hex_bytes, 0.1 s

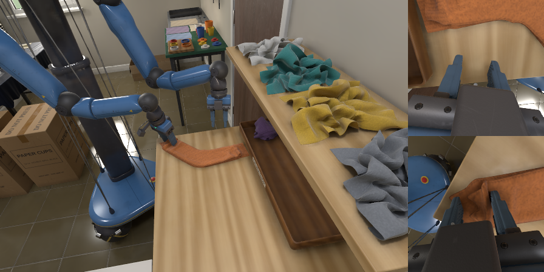R -207 650 752, 18 98 12, 78 -6 -63, 46. L 21 583 764, -3 97 -24, -99 0 12, 42. Base. Camera 668, -5 65 76, 100 8 0

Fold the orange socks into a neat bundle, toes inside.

7FF814804801809800A658008008008008008008E5800800800
